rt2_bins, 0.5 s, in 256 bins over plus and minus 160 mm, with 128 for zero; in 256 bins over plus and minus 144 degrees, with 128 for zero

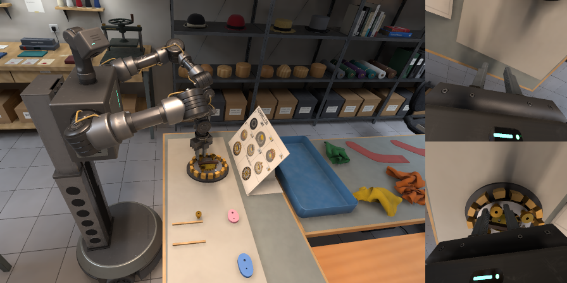R 513 -38 75, 0 0 -100, 90 43 0, 32. L 569 180 126, 0 0 -100, -99 -17 0, 35. Base. Camera 328 -964 904, 20 77 -61, 98 -20 7

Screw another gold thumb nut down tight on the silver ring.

0 128 128 128 128 128 107 211 128 128 128 128 128 128 173 128 128 128
